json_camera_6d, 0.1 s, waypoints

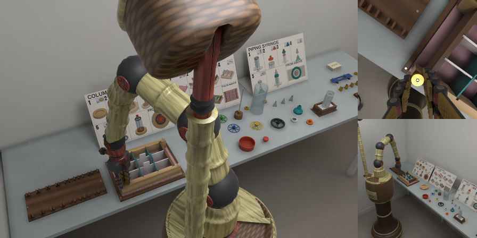R -247 279 1467, 0 72 70, 46 -62 64, 24. Base. Camera 1317, 0 -72 -69
{"arm": {"position": [-0.247, 0.279, 1.467], "rotation": [-0.889, -0.321, 0.327, 0.458, -0.617, 0.640], "gripper": 0.024}, "base": [0.000, 0.000, 0.000]}

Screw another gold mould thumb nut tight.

{"arm": {"position": [-0.246, 0.278, 1.467], "rotation": [-0.895, -0.312, 0.320, 0.447, -0.621, 0.644], "gripper": 0.030}, "base": [0.000, 0.000, 0.000]}
